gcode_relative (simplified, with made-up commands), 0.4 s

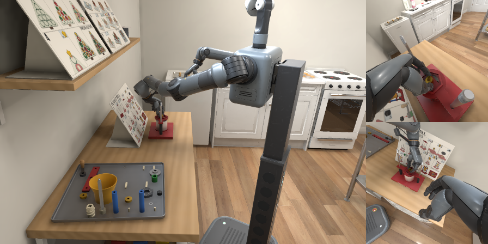R 513 -256 273, -32 13 -94, 83 51 -21, 40, tips 17 18 124, 26 75 125, 6 75 124, -15 75 121. L 606 -9 119, -37 1 -93, -21 97 9, 6, tips 17 -31 123, 25 -62 124, 6 -45 63, -14 -43 56. Base. Camera -257 1271 739, 44 -81 -40, -87 -49 3

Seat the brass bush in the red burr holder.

T1 G91 G1 X0.0 Y0.0 Z0.0 A0.0 B0.0 C0.0 S39.9
T2 G91 G1 X-0.2 Y-0.9 Z-2.6 A0.0 B0.0 C0.0 S0.0
